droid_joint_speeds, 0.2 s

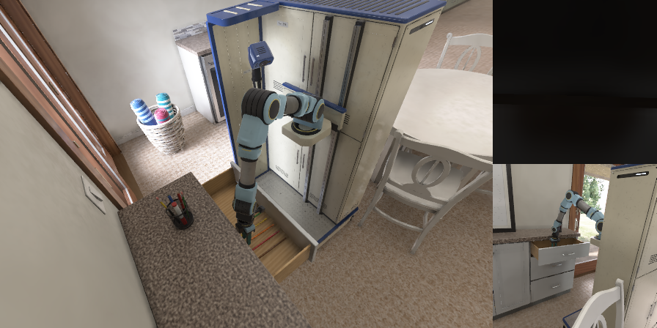R joints 74 55 3 104 -17 15 38, 329 -647 31, 1 -11 -99, -100 6 -1, 26. Torso joints 699. Camera 767 -837 972, -61 35 -71, 58 81 -11

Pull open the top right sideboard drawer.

[-0.03, 0.04, -0.02, 0.01, 0.00, -0.05, 0.02, 0.68, 0.000]
